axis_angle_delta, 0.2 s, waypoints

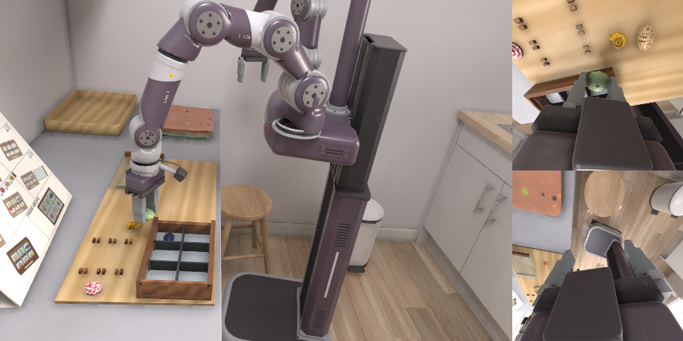R 236 -378 1076, 0 0 -100, -83 -56 0, 94. L 408 360 899, 1 0 -100, -26 -96 0, 41. Base. Camera 118 1144 1488, 3 -88 -47, -99 -10 12

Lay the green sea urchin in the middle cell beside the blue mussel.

right position: 0.0 0.0 0.0
left position: -3.8 3.9 -0.6; rotation: 0.02 0.04 1.00 13.5; gripper: 3.9
base: 0.0 0.0 0.0
